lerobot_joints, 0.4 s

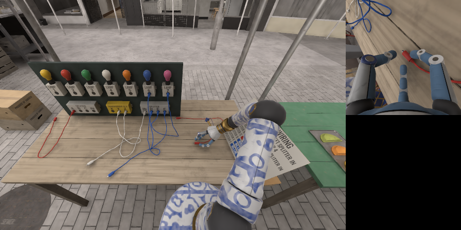R joints 31 55 11 94 36 60 38, 505 -20 39, -4 70 -71, 2 -71 -71, 35, tips 0 -26 147, 22 13 147, -23 13 147. Torso joints 569. Base. Head 0 46. Camera 21 151 775, 70 0 -72, 0 -100 0
{"j1.pos": 31.2, "j2.pos": 55.2, "j3.pos": 10.6, "j4.pos": 93.9, "j5.pos": 36.0, "j6.pos": 59.6, "j7.pos": 37.8, "grip.pos": 25, "thumb_x.pos": 0.0, "thumb_y.pos": -25.5, "thumb_z.pos": 146.6, "index_x.pos": 22.1, "index_y.pos": 12.8, "index_z.pos": 146.5, "middle_x.pos": -22.5, "middle_y.pos": 13.2, "middle_z.pos": 146.5, "t1.pos": 569.1, "forward.pos": 0.0, "left.pos": 0.0, "turn_left.pos": 0.0, "pan.pos": 0.1, "tilt.pos": 45.8}

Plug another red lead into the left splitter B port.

{"j1.pos": 30.1, "j2.pos": 58.9, "j3.pos": 10.1, "j4.pos": 87.5, "j5.pos": 35.4, "j6.pos": 61.7, "j7.pos": 39.6, "grip.pos": 25, "thumb_x.pos": 0.0, "thumb_y.pos": -25.6, "thumb_z.pos": 146.8, "index_x.pos": 22.2, "index_y.pos": 12.8, "index_z.pos": 146.8, "middle_x.pos": -22.5, "middle_y.pos": 13.2, "middle_z.pos": 146.8, "t1.pos": 569.1, "forward.pos": 0.1, "left.pos": -0.2, "turn_left.pos": 0.0, "pan.pos": 0.1, "tilt.pos": 45.8}
